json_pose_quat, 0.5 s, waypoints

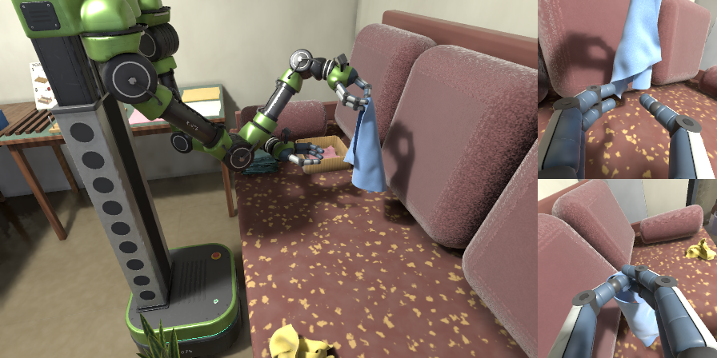R 687 -218 1128, 30 -86 -40, -95 -21 -25, 0, tips 0 -4 145, 12 1 146, -12 4 147. L 583 -132 919, 89 -46 -8, -46 -89 0, 32, tips 0 25 145, 12 -24 147, -12 -24 147. Base. Camera 322 -1043 1454, 9 83 -55, 99 -14 -5
{"right": {"position": [0.687, -0.218, 1.128], "rotation": [0.252, 0.608, -0.577, 0.484], "gripper": 0.000, "thumb": [0.000, -0.004, 0.145], "index": [0.012, 0.001, 0.146], "middle": [-0.012, 0.004, 0.147]}, "left": {"position": [0.583, -0.132, 0.919], "rotation": [0.159, 0.713, -0.175, 0.660], "gripper": 0.032, "thumb": [0.000, 0.025, 0.145], "index": [0.012, -0.024, 0.147], "middle": [-0.012, -0.024, 0.147]}, "base": [0.000, 0.000, 0.000]}

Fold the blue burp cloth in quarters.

{"right": {"rotation": [0.251, 0.608, -0.578, 0.484], "thumb": [0.000, 0.020, 0.130], "index": [0.012, -0.017, 0.135], "middle": [-0.012, -0.018, 0.135]}, "left": {"thumb": [0.000, 0.026, 0.145], "index": [0.012, -0.025, 0.147]}}
